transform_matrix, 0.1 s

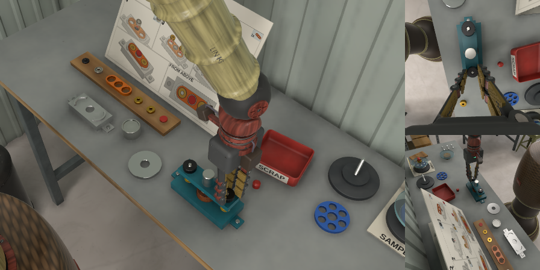R 516 -27 89, 0 0 -100, 98 21 0, 28. Camera 176 -401 867, 37 52 -77, 84 -54 4
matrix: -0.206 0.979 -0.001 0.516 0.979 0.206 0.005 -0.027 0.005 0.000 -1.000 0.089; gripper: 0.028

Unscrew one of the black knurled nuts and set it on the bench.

matrix: -0.648 0.762 -0.004 0.515 0.762 0.648 0.002 -0.027 0.004 -0.002 -1.000 0.089; gripper: 0.022
